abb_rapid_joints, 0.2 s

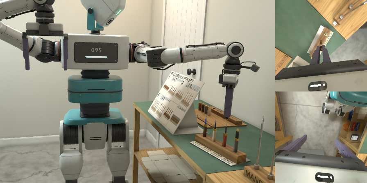R joints 126 49 -89 112 -57 105 -112, 350 -200 351, 0 0 -100, 0 100 0, 128. L joints 90 -4 81 75 -88 -98 163, 475 513 180, 0 0 -100, 81 -59 0, 11. Torso joints 387. Base. Camera 1437 -66 486, -96 20 -21, 20 98 3
T_ROB_R: MoveAbsJ [125.5,48.6,-89.5,112.4,-57.0,105.2,-111.5], vmax, fine, tool0;
T_ROB_R: g_MoveTo 128.0;
T_ROB_L: MoveAbsJ [90.3,-4.2,81.5,75.4,-88.2,-98.4,162.6], vmax, fine, tool0;
T_ROB_L: g_MoveTo 11.3;
Set_torso [387.4];
Set_base [0.0,0.0,0.0];

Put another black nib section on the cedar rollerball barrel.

T_ROB_L: MoveAbsJ [89.0,-4.3,82.1,75.9,-87.2,-97.4,162.4], vmax, fine, tool0;
T_ROB_L: g_MoveTo 0.3;
Set_base [0.2,0.0,0.0];
